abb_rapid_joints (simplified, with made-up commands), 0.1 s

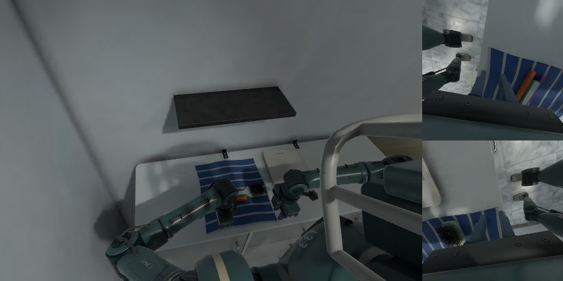R joints 66 35 -97 113 64 -80 172, 351 -107 51, -1 -1 -100, -100 2 1, 28. L joints 44 36 -71 113 53 -94 159, 360 119 53, 0 0 -100, 100 -1 0, 29. Torso joints 476. Base. Camera 18 263 864, 66 -18 -73, -21 -98 4
T_ROB_R: MoveAbsJ [65.9,35.1,-97.1,112.7,63.7,-79.8,172.2], v10, fine, tool0;
T_ROB_R: g_MoveTo 27.8;
T_ROB_L: MoveAbsJ [44.4,35.6,-71.0,112.6,52.8,-94.1,158.7], v10, fine, tool0;
T_ROB_L: g_MoveTo 28.9;
Set_torso [475.7];
Set_base [0.0,0.0,0.0];

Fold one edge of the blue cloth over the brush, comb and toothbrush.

T_ROB_R: MoveAbsJ [60.8,32.4,-91.7,111.7,60.7,-83.9,172.2], v300, fine, tool0;
T_ROB_L: MoveAbsJ [43.5,37.7,-71.0,114.5,52.9,-93.8,158.8], v150, fine, tool0;
Set_base [0.0,-0.1,0.0];
